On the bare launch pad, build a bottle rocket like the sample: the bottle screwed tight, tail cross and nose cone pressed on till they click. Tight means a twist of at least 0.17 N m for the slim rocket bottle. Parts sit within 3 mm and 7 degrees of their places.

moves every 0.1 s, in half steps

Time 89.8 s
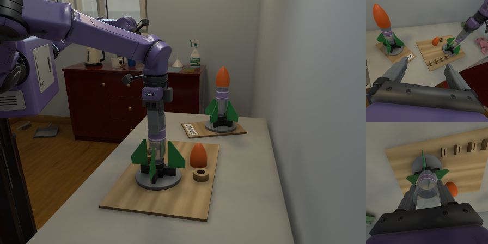C521 R481580438500600500518500598052e413500396 L467546541553561441431490428094e373515627

hold
hold
hold
R500498500
R500492500
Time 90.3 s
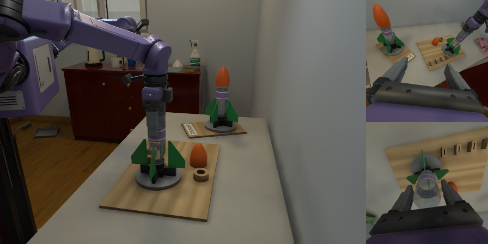C521 R481580438500600500519500598070e413500396 L467546541553561441431490428094e373515627

R500482500
R498462500
R498444500e487486499
R500428500e484482499
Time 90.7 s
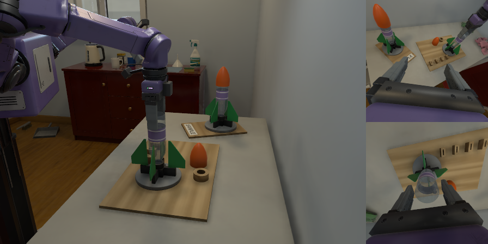C521 R481574438500600500519500598070e412498396 L467546541553561441431490428094e373515627

R500420500500498500500
R502422500500494500500
R505430503498486498500
R512450508496474499500
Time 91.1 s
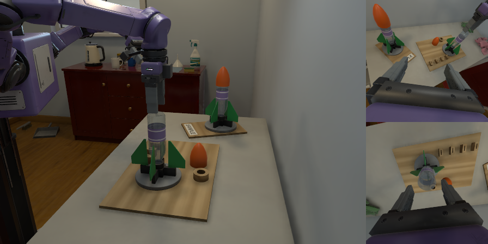C521 R482562438501600500515500599070e410495396 L467546541553561441431490428094e373515627

R521472514493458497500
R530494518489440496500e526508517
R538506523487424495500e535516519
R542514526483412496500e539522520
